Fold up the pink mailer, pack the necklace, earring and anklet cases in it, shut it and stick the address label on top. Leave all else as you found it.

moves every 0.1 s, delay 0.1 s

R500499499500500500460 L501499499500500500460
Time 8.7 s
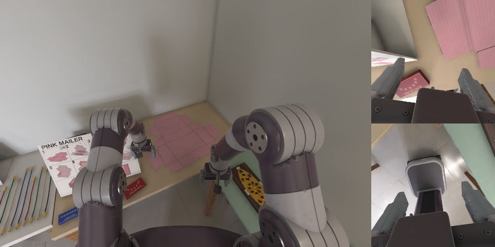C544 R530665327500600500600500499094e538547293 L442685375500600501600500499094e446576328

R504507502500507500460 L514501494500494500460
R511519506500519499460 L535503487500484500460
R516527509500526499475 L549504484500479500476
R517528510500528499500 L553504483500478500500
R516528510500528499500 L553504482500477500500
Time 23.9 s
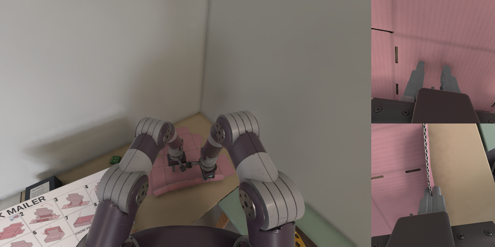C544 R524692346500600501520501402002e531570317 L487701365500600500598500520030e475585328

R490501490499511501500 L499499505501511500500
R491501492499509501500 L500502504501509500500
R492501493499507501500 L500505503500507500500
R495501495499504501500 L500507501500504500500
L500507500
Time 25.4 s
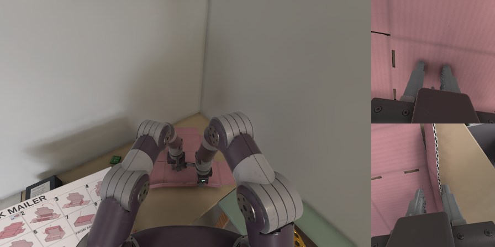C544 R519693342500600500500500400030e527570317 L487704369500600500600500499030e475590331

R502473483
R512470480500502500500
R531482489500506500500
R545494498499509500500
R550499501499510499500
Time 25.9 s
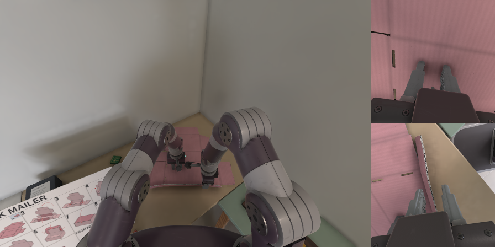C544 R526682336499600501496501400030e533560310 L487704369500600501600500499030e475590332

R539500501499507499500
R519501500499503499500
hold
hold
hold
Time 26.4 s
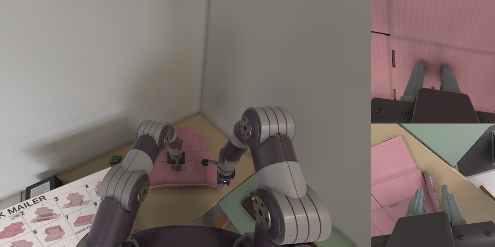C544 R541682336499600500485500401030e543560310 L487704369500600500600500499030e475590331

R501510502500499499500
R502520503500497499500
R501523503
R501521501
R500512501
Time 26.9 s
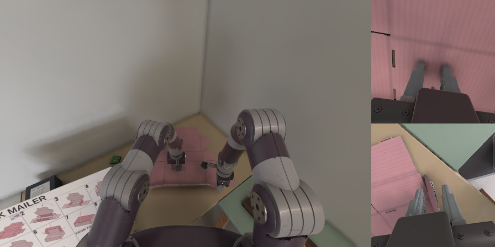C544 R542689336500600499488499401030e542566315 L487704369500600500600500499030e475590331

hold
R500500500
hold
R500500500500500500470
hold
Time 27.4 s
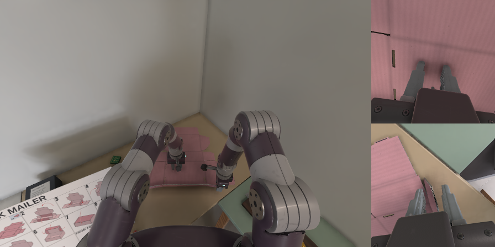C544 R542693337500600500488500401030e542568317 L487704369500600500600500499030e475590331

hold
hold
hold
hold
R500502499498496500500
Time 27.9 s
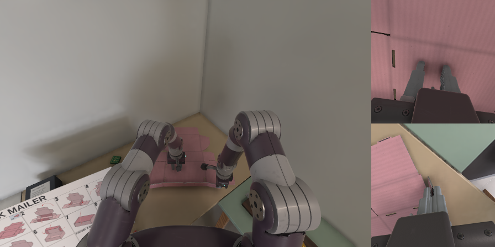C544 R542692337501600502487502401004e542568317 L487704369500600500600500499030e475590331

R498502510498477500500
R495502522498457500500
R490503525497449501500
R486505523497448501500
R483505519498448500500
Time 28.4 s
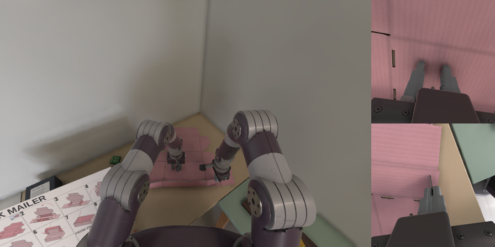C544 R540691347501600502538502407002e541569319 L487704369500600500600500499029e474590331

R480505514499449499500
R478505509499450500500
R476505505499450500500
R476505500500449500500
R476505495499449500500
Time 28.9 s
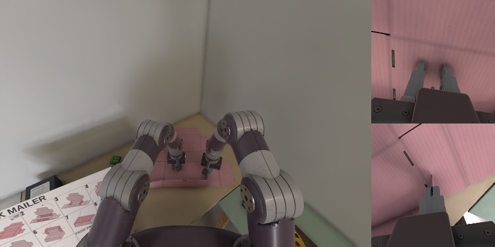C544 R530691356501600501598499479002e535573322 L487704369500600500600500499029e475590331

R477506490499450500500
R479506486498450501500
R482506482498450501500
R485506479498449500500
R490505476498449500500
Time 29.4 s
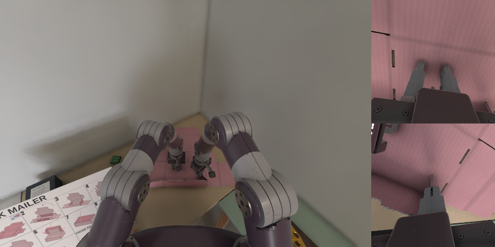C544 R518691352501600502573498568002e528572319 L488704369500600500600500499029e475590331

R494505476498453500500
R498504484497470500500
R501504491497487500500
hold
R502504495496497500500
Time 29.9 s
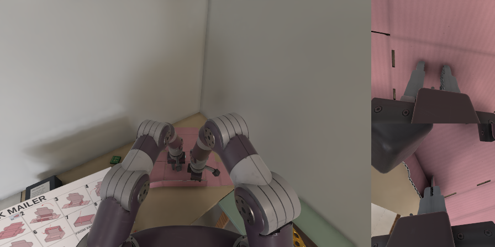C544 R513691345500600504521496598003e524570315 L487704369500600500600500499029e475590331

R506504504496517500500
R510504513496540500500
R516504518498552500500
R521504516499555500500
R525505511499556500500
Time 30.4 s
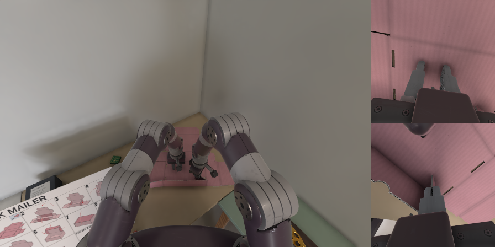C544 R516691351500600501566499575002e527572319 L487704369500600500600500499029e475590331

R526505506499554500500
R521505500499542500500
R515505497499528499500
R508505496498514499500
hold
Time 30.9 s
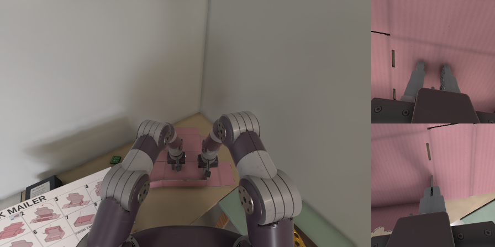C544 R527691356500600502600500499002e534573321 L487704369500600500600500499029e475590331

R501505495499501500500
hold
hold
R500505495498500500528
hold
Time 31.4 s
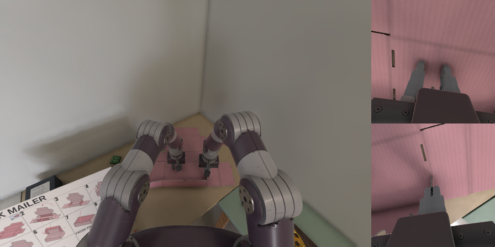C544 R528691356500600502600500495002e534573321 L487704369500600500600500499029e475590331

R500502500
hold
R501497501
R505482507501500499500
R511469515502500499500
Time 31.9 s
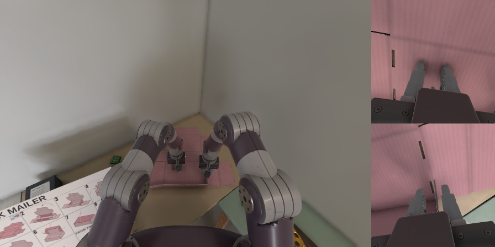C544 R528692355500600500600500495030e534573322 L487704369500600500600500499029e475590331

R520480528502499499500
R527498540503498499500
R530508545503498499500
R530510545504498498500
R530511544504499498500
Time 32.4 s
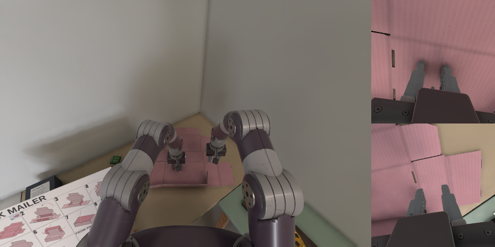C544 R540685371501600504600499497030e542574325 L487704369500600500600500499029e475590331

R529513541503499498500
R522524529499499498500
R514533516496499499500
R507531507496500499500
R503524503497500499500
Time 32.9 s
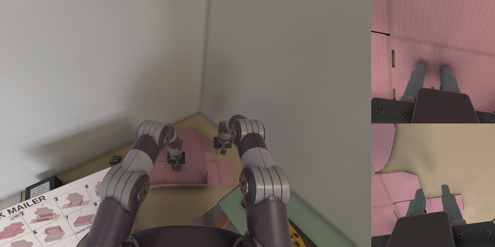C544 R553696389503600503600497500030e549593334 L487704369500600500600500499029e475590331

R501517501
R500512500500500500500
R500507500
hold
hold
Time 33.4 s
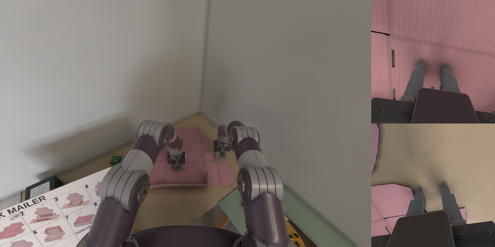C544 R554705389504600500600496500030e549602337 L487704369500600500600500499029e475590331

R496500500 L500508499
R493500500 L501508499
R493500500
R495500500
R496500500
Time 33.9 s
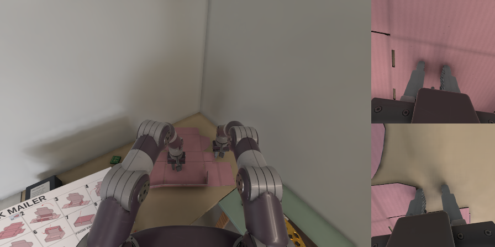C544 R552705389504600500600496500029e548602337 L487704369500600500600500499029e475590331

hold
R497497500
R497494500
R497491499
R496488499
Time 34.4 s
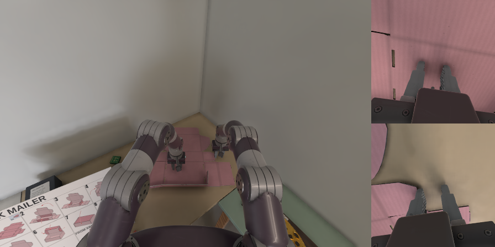C544 R552704389504600500600496500029e547601337 L487704369500600500600500499029e475590331

R494485499501500501500
R492484499503500501500
R489482499505499501500
R486482499505499501500
R483484499504500500500
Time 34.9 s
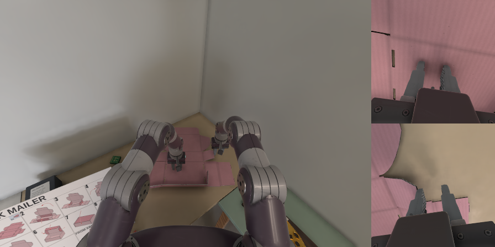C544 R549696389504600505600496500029e546592334 L487704369500600500600500499029e475590331

R481487499503500500500
R479491499
R478495499
R477500500
R477504500
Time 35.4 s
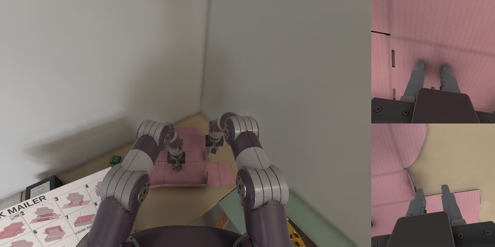C544 R539689389504599511600496499029e540585331 L487704369500600500600500499029e475590331

R478507500497500501500
R479509500495500501500
R479513500494500500500
R480516500494500500500
R484518500
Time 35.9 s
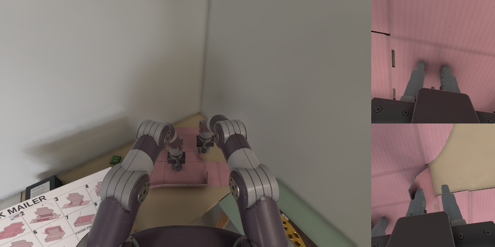C544 R527693389504600504600496499029e533593333 L487704369500600500600500499029e475590331

R488519501499500500500
R493516501
R496513500
hold
R502499500
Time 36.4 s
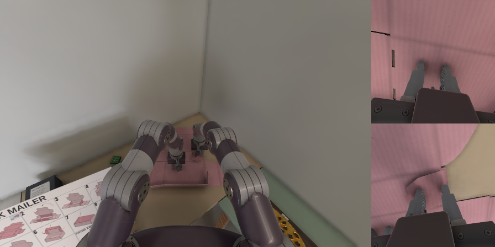C544 R521702389504600500600496499029e530603335 L487704369500600500600500499029e475590331

R510484499501500501500
R518470500503500500500
R524472500505500500500
R528482499506500500500
R529491500505500500500
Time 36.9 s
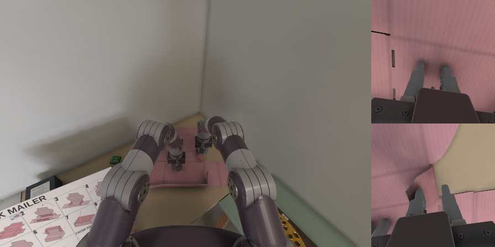C544 R528693389504600505600497499030e534592333 L487704369500600500600500500029e475590331

R528494500
R517482500501500500500
R504470500
R499477500 L501508499
R499492500500500499500
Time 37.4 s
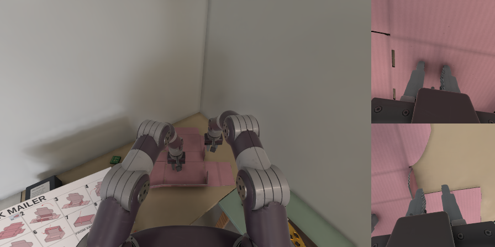C544 R538684389503599511600497499030e540582330 L487704369500600500600500499029e475590331

hold
hold
R500500500 L501499499
L501488499
L501472498
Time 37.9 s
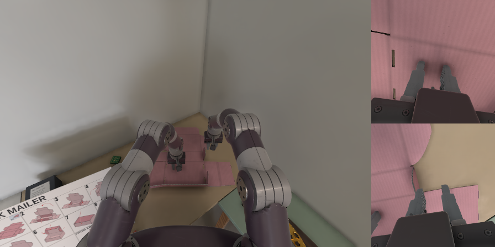C544 R538682389504599511600496499030e540581329 L487704368500600500600500500030e475589330

L499459496500499500500
L496454494500495500500
R497499496500499500500 L493455491500489500500
R482498484498496501500 L488470486500481500500
R467497470496493501500 L482486482499474500500
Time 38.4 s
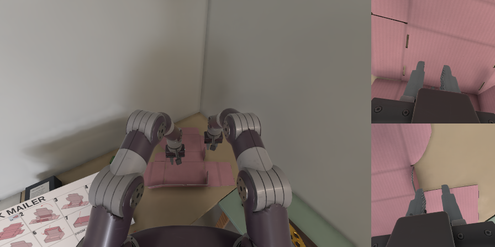C544 R537682388504599510600496500030e540580328 L486683366500600501600500508030e472573323

R460497463496491501500 L480495479499470500500
R459497462495491501500 L480499478500469500500
R460499462495491501500 L481500479500470500500
R463505464495492501500 L481501480499471500500
R474523476496495501500e482510504 L481501480499470501500e494498497
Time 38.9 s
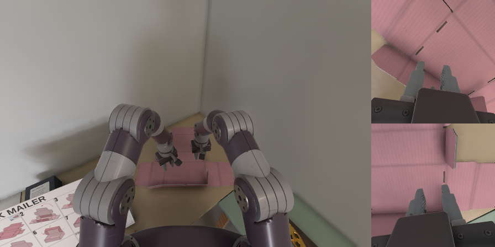C544 R517681370501600504599498516030e529573321 L476680356500600501581499559030e467565318

R487540489498497501500 L481501479500470501500
R496543495 L482501480500471500500
R500536498 L482501479500471500500
R500526499 L482500478500470501500
R500519498 L482500479500470501500
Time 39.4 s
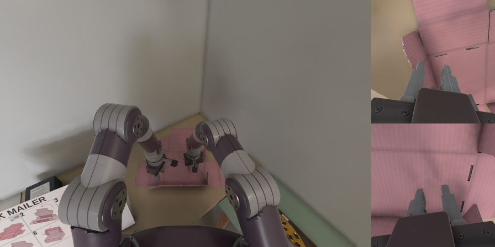C544 R510700363500600499598500521030e523585325 L465682344500600500536499593030e461562314

R500515498 L481500479499471500500
R501512500 L483500481499473500500
R501508500 L490500488500483501500
L497501497
hold
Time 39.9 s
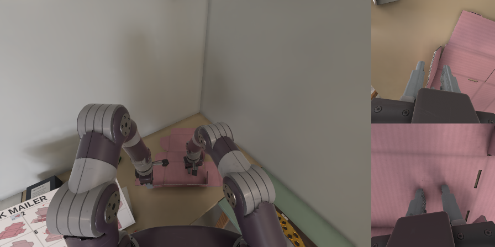C544 R510705365500600500598500521030e522590328 L457682336500600500487500599030e455560313

hold
hold
hold
hold
L500500502
hold
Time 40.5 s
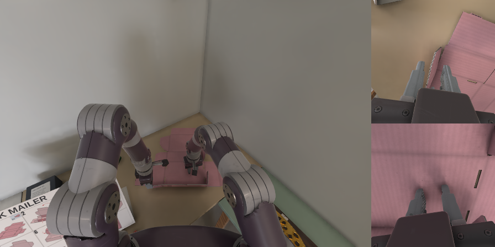C544 R509705365500600500598500521030e522590328 L456682336500600500487500599030e455560313

hold
hold
L502509501
L502520500500500499500
L501524500
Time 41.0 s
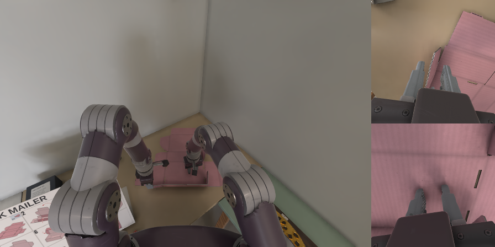C544 R509705365500600500598500521030e522590328 L457685336500600500487500599030e455561314

L500521500
L501512500
L501503500500500500500
hold
hold
L500500501500500500470
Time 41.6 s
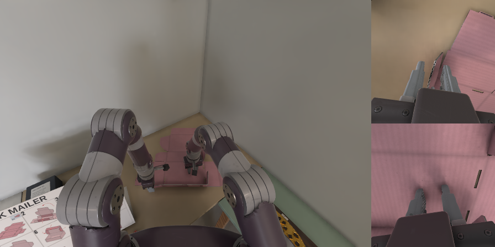C544 R509705365500600500598500521030e522590328 L457693336501600500487500599030e456568319

hold
hold
hold
hold
L500502496
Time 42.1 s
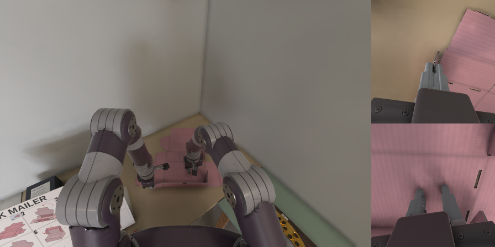C544 R509705364500600500598500521030e522590328 L457692337500600502486498599004e455568319

L500502498497505500500
L501503509497524501500
L503504520497543500500
L507505525497551499500
L512507523497552499500
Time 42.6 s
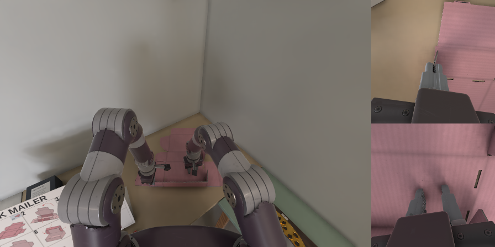C544 R509705365500600500598500521030e522590328 L457691343499600502519498598003e456568320

L516507518498552500500
L519507514499551500500
L522507509500550500500
L524506505500550500500
L525506500500550500500
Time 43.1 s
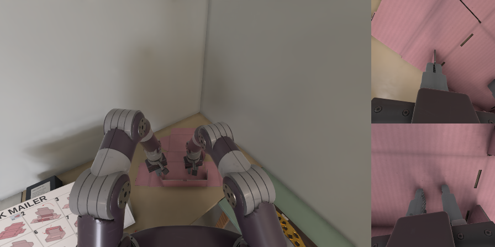C544 R510705364500600500598500521030e522590328 L465691354500600500592500539002e461572323

L525506496500550500500
L524507492500549499500
L523507488499549499500
L521507484499549499500
L518506480499548499500
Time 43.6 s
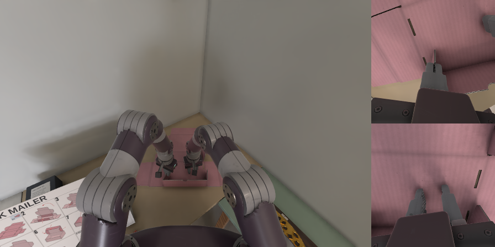C544 R509705365500600500598500521030e522590328 L477691353499600501584501445002e469573322

L515506477499548499500
L511506477498545499500
L507506484497528500500
L504506491497513500500
hold
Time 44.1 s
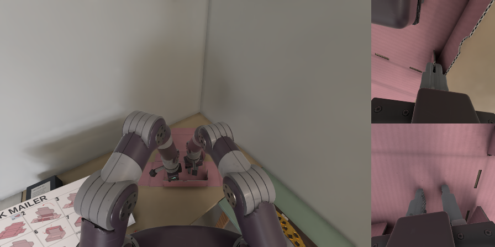C544 R510705364500600500598500521030e523590328 L484691345500600504523504403002e475570318

L503506495496503500500
L499506503496483499500
L495506513496460499500
L488506518498447499500
L483506517500443500500
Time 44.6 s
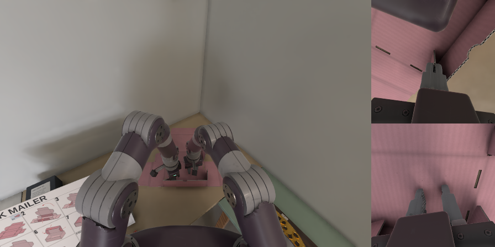C544 R509705365500600500598500521030e522590328 L482691348499600500548500412002e473572320

L479506512501443500500
L477506507501445500500
L481506502500456501500
L487506499500471501500
L494506497500485501500
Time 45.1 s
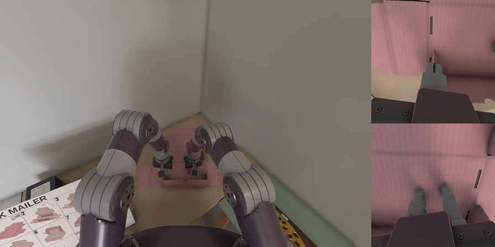C544 R510705364500600500598500522030e522590328 L472691355500600500600500492002e465573323

hold
hold
L501506497500499500528
hold
hold
